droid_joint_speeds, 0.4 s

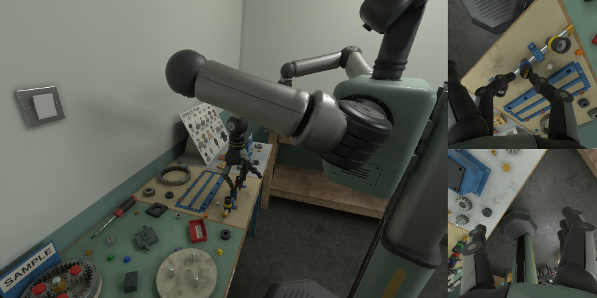R joints 136 56 -139 114 -74 18 -102, 471 -365 175, 0 -1 -100, -48 -88 1, 126, tips 0 -75 145, 23 74 147, 0 74 147, -23 74 147. L joints 109 24 -115 120 -68 9 68, 418 102 90, -5 3 -100, 42 91 1, 23, tips 0 21 145, 23 -102 129, 0 -19 147, -23 -102 129. Torso joints 720. Base. Camera 26 685 553, 56 -72 -42, -78 -63 3

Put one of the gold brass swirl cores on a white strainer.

[0.00, 0.00, 0.00, 0.00, 0.00, 0.00, 0.00, 0.00, 0.000, 0.000, 0.000, 0.000, 0.000, 0.000, 0.000, 0.000, 0.000, 0.000, 0.000, 0.000, -0.01, -0.03, 0.02, 0.01, 0.00, 0.00, 0.05, 0.81, 0.000, 0.000, 0.000, 0.000, 0.000, 0.000, 0.000, 0.000, 0.000, 0.000, 0.000, 0.000, 0.000, 0.000, 0.000, 0.000]
